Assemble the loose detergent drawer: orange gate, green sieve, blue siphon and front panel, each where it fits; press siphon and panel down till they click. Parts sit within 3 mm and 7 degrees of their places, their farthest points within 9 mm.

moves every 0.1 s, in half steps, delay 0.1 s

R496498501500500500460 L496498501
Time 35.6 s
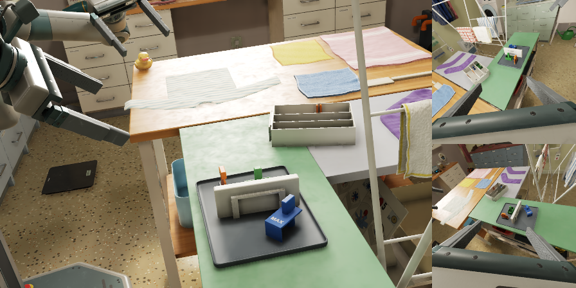C528 R446582432553567552542533415128e343579367 L444590555556562445425510434128e398602656

R499500504500500500460
R503504508498502500460
R518518522494502503465 L498498502
R532534538488506504500
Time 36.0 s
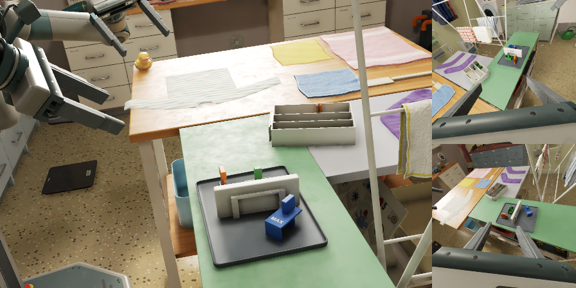C528 R446583433553567552541533415056e343579367 L444590555556562445425510434128e398602656

R549552557483508507500
R559564568481510509500e611454485
R566572575479510509500
R569574576479512509500
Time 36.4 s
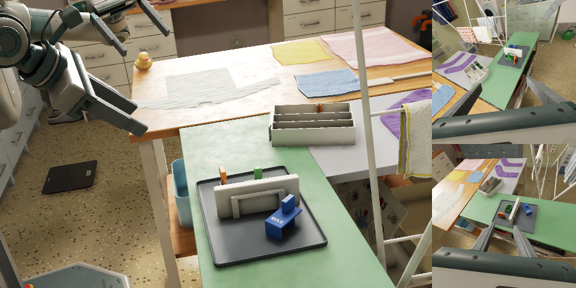C528 R456593443552575542536526410053e356572365 L444590555556562445425510434128e398602656

R569574576477512510500
R569574576477512510500
R569572578478512512500
R567572579479512511500
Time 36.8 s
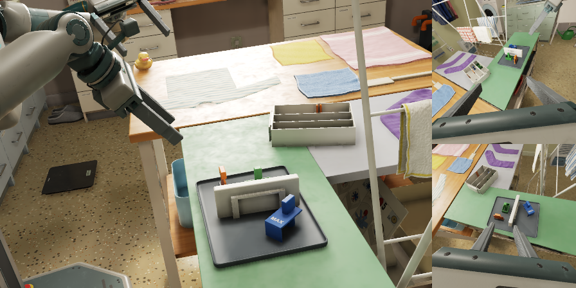C528 R469607456549583527528515405053e387566366 L444590555556562446425510434128e398602656

R567572577479512511500
R564570575479512511500 L496498501
R557566566481510511500e646522591
R545562554485508508500e609516578
